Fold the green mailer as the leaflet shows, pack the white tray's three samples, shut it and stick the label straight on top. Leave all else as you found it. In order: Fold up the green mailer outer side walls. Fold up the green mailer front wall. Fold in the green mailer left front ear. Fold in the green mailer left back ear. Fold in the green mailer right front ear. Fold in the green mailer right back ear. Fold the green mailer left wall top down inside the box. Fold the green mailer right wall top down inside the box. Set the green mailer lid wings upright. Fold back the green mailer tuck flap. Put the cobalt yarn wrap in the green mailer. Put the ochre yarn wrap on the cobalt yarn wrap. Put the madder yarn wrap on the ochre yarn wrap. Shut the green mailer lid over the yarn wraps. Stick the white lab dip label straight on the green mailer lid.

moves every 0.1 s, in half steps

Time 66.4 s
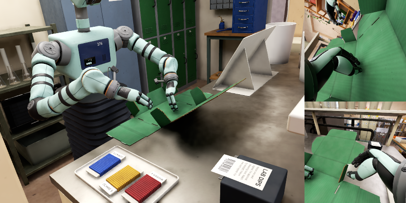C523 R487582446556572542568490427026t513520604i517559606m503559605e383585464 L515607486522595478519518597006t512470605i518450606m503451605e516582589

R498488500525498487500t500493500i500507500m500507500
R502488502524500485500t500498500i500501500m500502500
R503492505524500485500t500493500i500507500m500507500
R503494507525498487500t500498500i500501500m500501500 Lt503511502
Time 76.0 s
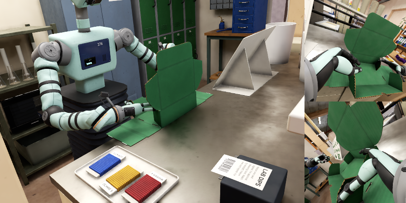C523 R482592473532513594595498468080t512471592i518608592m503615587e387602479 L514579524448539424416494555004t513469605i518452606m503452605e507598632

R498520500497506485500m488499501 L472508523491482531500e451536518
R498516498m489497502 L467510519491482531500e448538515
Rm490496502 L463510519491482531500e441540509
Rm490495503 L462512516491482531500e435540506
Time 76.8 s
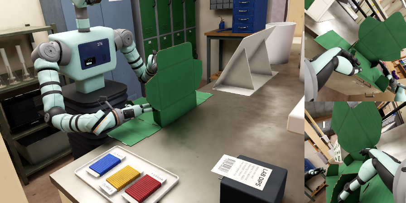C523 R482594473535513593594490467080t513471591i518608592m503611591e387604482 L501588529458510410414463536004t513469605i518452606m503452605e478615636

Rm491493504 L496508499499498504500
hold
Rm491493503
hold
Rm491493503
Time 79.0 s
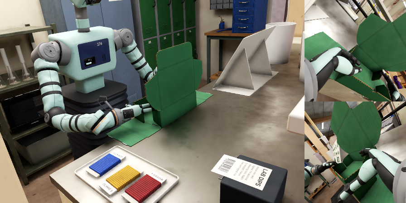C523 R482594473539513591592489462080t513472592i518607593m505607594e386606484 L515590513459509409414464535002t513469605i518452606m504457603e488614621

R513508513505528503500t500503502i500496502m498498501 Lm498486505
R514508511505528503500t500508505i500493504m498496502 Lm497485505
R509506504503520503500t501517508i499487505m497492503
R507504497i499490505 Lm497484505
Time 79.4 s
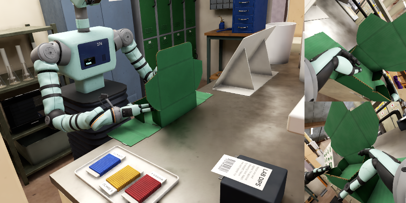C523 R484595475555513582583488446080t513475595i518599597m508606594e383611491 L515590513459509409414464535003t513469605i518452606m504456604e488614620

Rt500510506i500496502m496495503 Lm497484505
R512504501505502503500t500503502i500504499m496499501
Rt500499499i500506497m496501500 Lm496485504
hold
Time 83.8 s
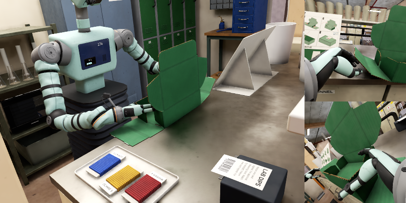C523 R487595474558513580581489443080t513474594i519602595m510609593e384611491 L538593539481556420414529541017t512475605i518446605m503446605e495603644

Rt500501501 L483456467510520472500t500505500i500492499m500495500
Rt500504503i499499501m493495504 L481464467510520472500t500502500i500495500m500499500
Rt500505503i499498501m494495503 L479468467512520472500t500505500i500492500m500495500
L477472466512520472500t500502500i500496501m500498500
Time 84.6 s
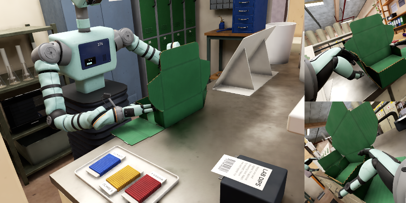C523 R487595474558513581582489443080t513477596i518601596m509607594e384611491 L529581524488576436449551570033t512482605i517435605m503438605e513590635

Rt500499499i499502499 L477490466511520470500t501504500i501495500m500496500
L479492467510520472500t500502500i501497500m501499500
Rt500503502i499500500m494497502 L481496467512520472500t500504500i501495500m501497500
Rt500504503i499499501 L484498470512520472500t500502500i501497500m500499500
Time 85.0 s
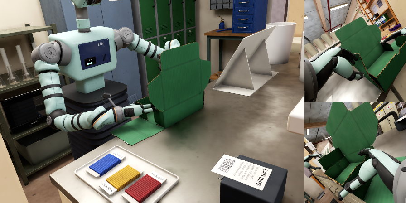C523 R487595474558512581582489443080t513475594i518602595m509607594e384611491 L525580517498583444473553580039t513486605i518432605m504435605e518585628

L486502472512520472500t500504500i500496500m500496500
Rt500502501 L488504473512520472500t500502500i500497500m500498500
Ri500501500 L490508473512520472500t500503500i500495500m500497500
Rt500500499i500501499 L493510476510520472500t500501500m500499500e510488472
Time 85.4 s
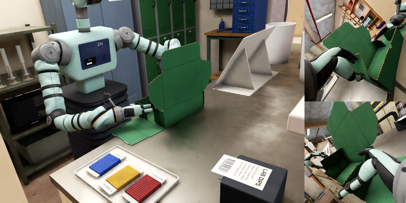C523 R487595474558512581582489443080t513476595i518601596m509607594e384611491 L523582512509587451497549587045t513489605i517430605m504432605e522580622

Ri500502499m494498502 L495510478510520472500t500503500i501495500m500497500e508490473
Rt500499500 L496512481512520472500t500502500i501497501m500499500
Rt500501501 L498512483513520470500t500503500i501496501m500497500
Rt500503502i499499500m494496502 L499514485513520470500i501498500m500499500
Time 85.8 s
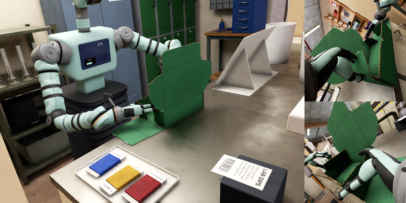C523 R487595474558512581582489443080t513475595i518603596m509608594e384611491 L523585508521587456521540589050t512491605i518426606m504430605e524577617

Rt500502501i499500500 L501514488512518472500t500502500i501498500m500498500
Rt500501501m494497502 L500512490512518472500t500502500i501498500m500498500
Ri500501499 L502512490512520472500
Rt500499500i500501499 L504512491512520472500i501500500
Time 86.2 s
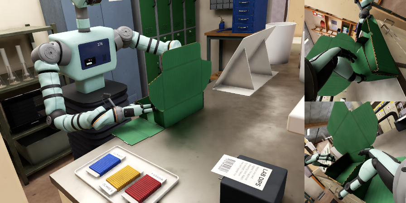C523 R487595474558512581582489443080t513476595i518602596m509608594e384611491 L524588506534585459542525587055t512493605i518424606m503428605e526573613

L503508495509512479500i500501500m500499500
Rt500498498i499502498m494498501 L500502498504504491500i500502500
Rt500498498i499503498m496498501 L500500500i499503500
Rm494498501 Li500504500
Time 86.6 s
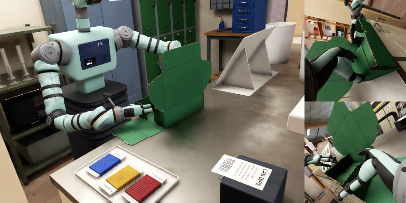C523 R487595474558512581582489443080t513474594i518603595m509608593e384611491 L525589505540583460549517585056t512494605i518424605m503427605e526572612

Rt500499499m493497501 Lt500502500i500503500m500498500
Rm493496502 L502500498502510498500
Rm492496502 L505502495506522493500
Rm491496502 L508502493508530490500t500503500i500501500m500498500
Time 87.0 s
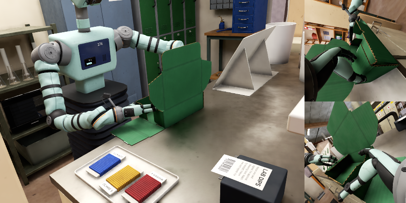C523 R487595474558512581582489443080t513473593i518604594m509608593e384611491 L525589504538582458559513580058t512495605i517425605m503425605e527570611

Rm490495502 L510502492508532490500t500502500m500499500
Rm490495502 L510506490504528491500t500502500i501500500m500498500
Rm491495503 L511514488502524492500t500499500i501502500m500501500
Rm491495503 L513522487497518495500t500497500i501503500
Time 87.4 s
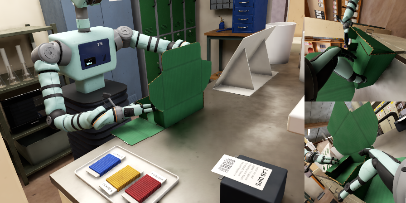C523 R487595474558513581582489443080t513473593i518605594m507606594e384611491 L527591502534581452575507566060t512497605i518424605m503425605e527569608

Rm490495503 L515528487493510496500t501491500i500507501m500504500
L517528489493502496500t501479498i500515500m500508499
Rm489496502 L516522493497498495500t502470495i500522498m500511499
Rm489495502 L513516495499498496500t502473494i500521497m500510498
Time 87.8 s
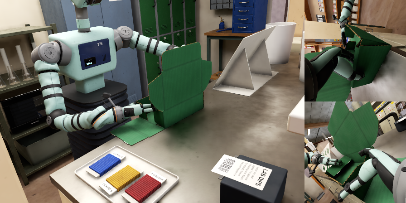C523 R487595474558513581581488443080t513473593i518605594m506606595e384611491 L531596500535578448577508564038t513484604i517432605m503434604e525573606

Rm488495502 L510518492499498496500t502478495
L510518490501496494500t502480495i500519496m500508499
Rm489495502 L510520492503496495500t502487498i500515498m500503501
Rm489494502 L512522490503496495500t502490498i500514498
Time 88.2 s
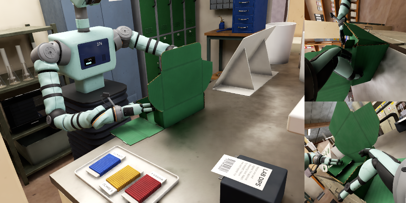C523 R486594475558513581581488443080t513473593i517605594m503606595e384611491 L532597499538576448576507565032t511481604i517433605m503439604e525574606

L515524489505494495500t502492499i500512499m500500501
L517526489505494495500t503485497i501516498m500503500
L518526492
R505506497 L518528492507496497500t503489498i501513499m501502500
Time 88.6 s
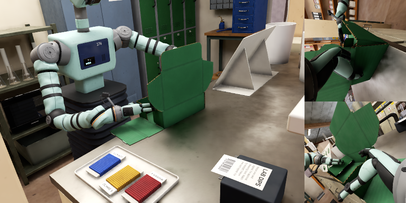C523 R486594475558513580581488443080t513473593i517605594m502605595e384611491 L533597499541576449575505566033t511481604i516433605m503438605e525574605

R507500497 L520530492t502496499i501510499m501500500
R507496495m492496501 L523530491t502499500i501508500m501499500
R507494495 L525532489
R509496498m495497501 L526528493
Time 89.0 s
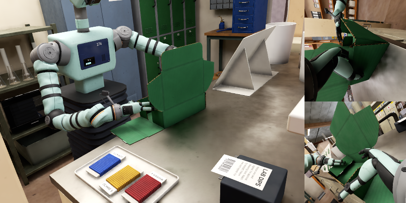C523 R486592474558512581582490443080t513473593i517605594m497603596e383610490 L534599497541576449575504566039t512484604i515430605m503434605e525574604

Rm497499501 L521520498
R504500499m498500500 L516516501
Rm500501500 L514512503
Rm501502499 L512510503
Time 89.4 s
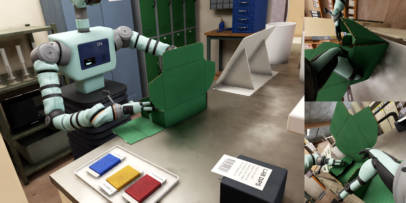C523 R486592474558512581582490443080t513473593i517605594m497603596e384610490 L536599497541576450574504567040t512484604i515430605m504434605e525574604

L512508503
Rm501502499 L507504504502498498500
Rm501502499 L507502504
Rm502502499
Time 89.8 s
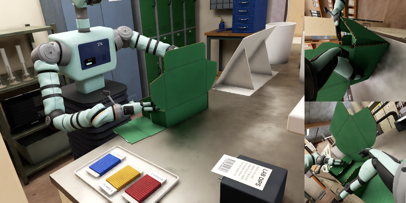C523 R487592474558512581582491443080t513473593i517605594m500606595e383610490 L537599498541576450574504567039t512484604i516431605m504435605e525573604

Rm502501499
Rm503501499
Rm503500500
hold
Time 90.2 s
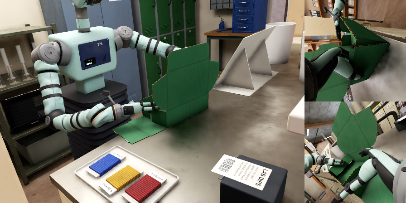C523 R487592474557512581582491443080t513473593i517605594m504607594e383610490 L537599498541576451574503567039t513484604i516431605m504435605e525573604

hold
hold
Rm499499501
R499500504
hold
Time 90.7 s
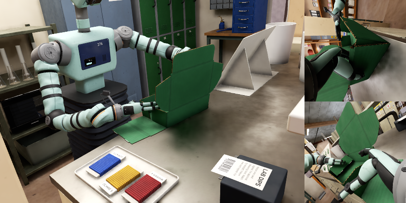C523 R487592474558512581582491443080t513473593i517605594m505606595e383610490 L537599498541576451574503567039t513484604i516431605m504435605e525573604

hold
R487492495496506509500m498498501
R474488486494512519500t500504503i500496503m499494504
R471486483493514521500e466490478
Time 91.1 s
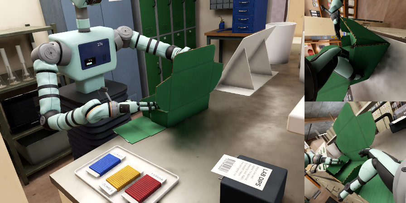C523 R483591472561520577579497439080t513475594i517603595m504603597e379609487 L537599498541576451574503567038t513484604i516431606m504435605e525573604

R473488484491516521500t500505504i500494505m500493505
R475490482491516521500t500509506i500493505
R480492479491514521500t500509505m500493504
R484496478491514521500t500508504i500493504
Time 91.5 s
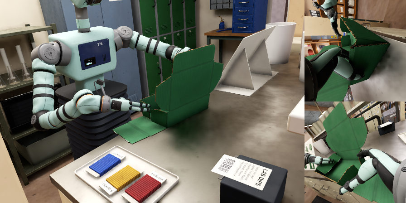C523 R478590467565535568571505430080t513484600i517596600m504596602e372606483 L537599498541576451574503567038t512485604i516432606m504436605e525573604

R487500477491514521500t500506503i500492504m500493504
R491502476491514521500t500505503i500494503
R493504474491514521500t500505502i500493503m500494502
R493506474492514519500t500505502i500491502m500495501
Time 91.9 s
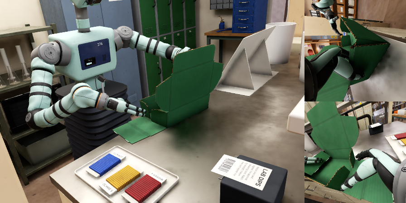C523 R476592461565549558561510422080t512490603i517588604m504589605e370602477 L537599498541576451574503567038t512485604i516432606m504436605e525573604

R495508474492514519500t500507501i500491501m500493500
R497512477492512517500t500510501i500493500m500490500
R498514481495510515500t500506500i500495500m500493500
R499518487495506511500t500504500i500494500m500495500
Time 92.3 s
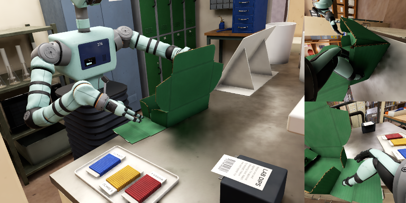C523 R475596455564559550553514416067t513499605i517578605m504580605e370599474 L537599498541576451574503567038t512485604i516432606m504436605e525573604

R500524492496504507500t500506500i500494500m500495500
R500530498t500505500i501494500m500495500
R500530500t500505500i501495500m500495500
R500526502t500504500m500495500
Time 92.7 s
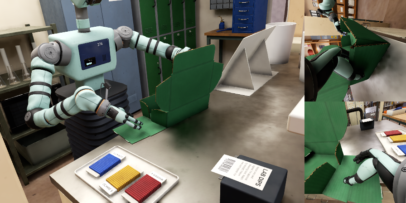C523 R475603454563561549552514416055t513504605i518571605m504574605e370601476 L537599498541576451574503567038t512485604i516432606m504436605e525573604

R500522502t500505500i500498500m500495500 Li501506499m500501500
R500520502t500509500i499494500m500497500 L502502500502504500500t500499500i500502500m500501500
R500518502t500501500i499500500 L502502498502508502500t500501500i500499500m500499500
R500512502t501500500i500501500 L503500497502510502500t500501500m500498500
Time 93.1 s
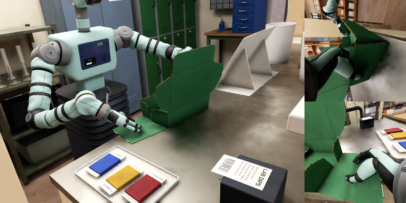C523 R475606454563561548552513415046t513510605i517568605m506570604e369602478 L537599497538577449577504564040t513486604i516430605m504435605e525573603

Rt500498500 L503500497500510502500m500499500
R502508502 L505504497
R502508502502500502500m497500501 L509508498500500498500i502499500m500502500
Rm496500502 L511508498501496496500t500493499i502505500
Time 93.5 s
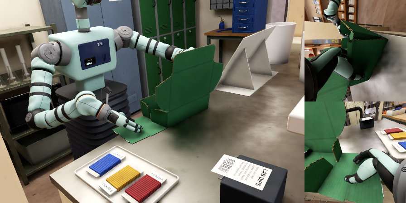C523 R475606454564561548552512415048t513509605i518570605m506570604e369602478 L538599497536577447579504561042t513486604i516429605m504434605e525573602

L511506498501496496500
Rm495500502 L511508498
Rm496500501 L511508498502498498500
L511510498
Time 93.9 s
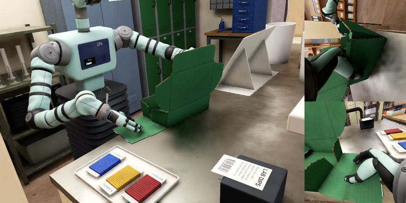C523 R475606454564561548552512415048t513509605i518570605m505570605e369602478 L539600496538576448579503562038t512482604i517429605m503434605e524574601

Rm496500501 L511510496
Rm495500501 Lt501498500m500503499
L508508500
Rm495501501
Rm495501501
Rm494501501
hold
Rm494501501
Rm494501501
hold
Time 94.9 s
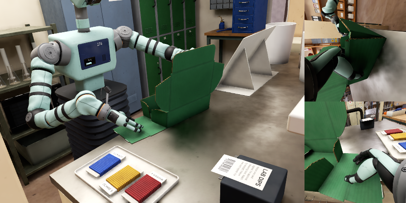C523 R475606455564560548552512415048t513509605i518570605m504570605e370602478 L540600496537577448579503562038t513481604i517429605m503433605e524574600

hold
Rm494501501 L506504499492498507500t500499500i500503500m500502500
L506502501484498515500t500501500i500501500m500501500
L504498501482500518500i500499500m500499500
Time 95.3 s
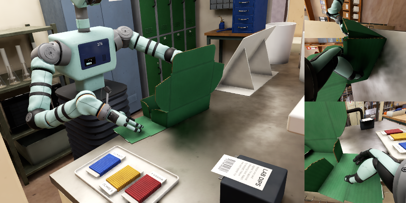C523 R475606454564560548552512415048t513509605i518570605m503569605e370602478 L540600496532575442578514561039t512482604i517428605m503433605e523576602

L504494501479500520500
L502492500479500520500t500501500m500499500
Rm494503501 L498492502479500520500
L498492502479502520500t500504500i500497500m500496500
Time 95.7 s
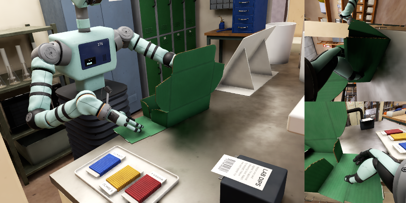C523 R475606454564561547552512415048t513509605i518570605m503569605e369602478 L540599496519569430575536556042t512484604i517426605m503432605e520582603

Rm494504501 L498492500482502518500t500502500i500499500m500498500
L498496500490500510500m500499500
Rm495504501 L498498500498500502500t500503500i500501500m500503500
L498498500502500498500t501493500i500506501m500502500
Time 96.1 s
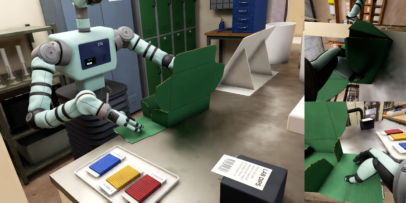C523 R475606455564561547552512415048t513509605i518570605m503569605e369602478 L540598496515565426572544553047t512487604i517424605m503431605e518586603

L498500498t502483497i500512500m500505499
L498500498503500497500t503471492i500521498m500509498
L498498498503502497500t504463485i500526496m501512497
L497498497505502497500t504468487i500521496m501508498
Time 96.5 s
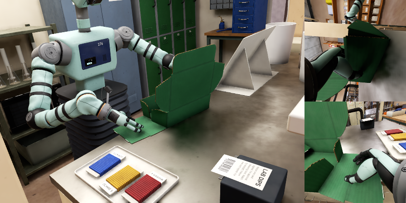C523 R475606455564561547552512415048t513509605i518570605m503569605e369602478 L541598496516567427573541554032t512478603i518432605m503436604e519585603

Rm496504502 L495500497505500495500t504470489i499521496m500510498
Rm496505502 L495500497505500495500t504475492i499518497m500509499
L495500497507502495500t503476492i500516497m500508499
L497500497508502493500t503478493i500514498m501506499
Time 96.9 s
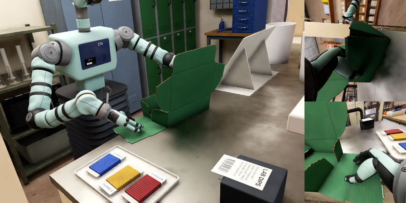C523 R475606455564561547552512415048t513509605i518570605m503570605e369602478 L540599496518569430575536555032t513479604i517433605m503437604e520583603

L498502498508500492500i500513498
L498504498510500492500t502476492i500514498
L498506498510502492500t503471489i500518496m501508498
L498506498510502492500t504464483i500525494m501512497
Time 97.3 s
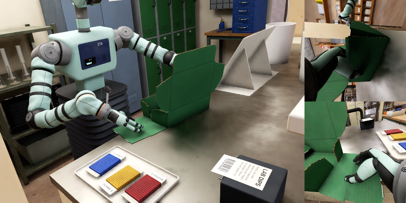C523 R475606455564561547552512415048t513509605i518570605m503570605e369602478 L541599496521571433577530556031t514478604i517433605m503437604e521581602

L500508500510500490500t504463482m501513497
L500510500510500490500t503463481i501526493
L500510500512500490500
L502512500515500489500
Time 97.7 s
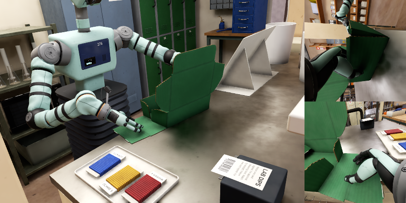C523 R475606455564561548552512415048t513509605i518570605m504570605e369602478 L541598497525573437579522557030t514477604i516433605m502437604e522579602

L504514501513500487500
L504516501513500487500
Rm495505501 L504516501515500489500
L506518501
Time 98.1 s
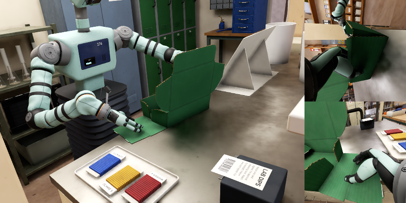C523 R475606455564560548552512415049t513509605i518570605m504570605e370602478 L541598497529575440580515558029t515476604i516432605m502437604e523577601

Rm495504501 L506518501510498494500
hold
hold
R500498498
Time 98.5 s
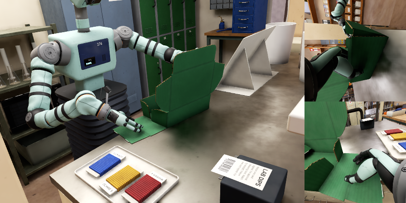C523 R475606455564560548552512415049t513509605i518570605m503571606e370602478 L541598497530575440580515558029t515476604i516432605m502436604e523576601

R500486498503500503500t500497500i500503500m495507501e505496495
R500474498505494495500t500496500i500504500m496508500e503496495
R500468498507488487500t500497500i500503500m499504499
R500466498506484483500t500494500i500506500m503503499
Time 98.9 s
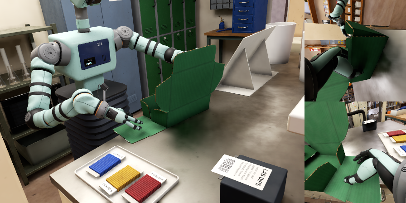C523 R475600454564555554558511419057t513506605i518573605m499578606e370602477 L541598497529575440580515558029t515476604i516432605m502436604e523576602

R499468496506484481500t500496500i500504500m504500499
R500472498506484481500t500492500i500508500m504504500
R502474500506484483500t500496500i500503500m502501500
R507476506506486483500t500492500i500507500m501506500
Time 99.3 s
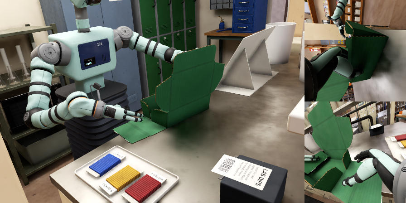C523 R474594454564543564569506427069t513498605i518580605m503580605e370600476 L541598497529575440580514558029t515476604i516432605m502437604e523576602

R509480506506486483500t500497500i500503500m500503500
R512484509506484483500t500493499i500507499m500508500
R516486512506484483500t500498500i500503500m500504500
R517488514506486483500t500493497i500507497m500508498
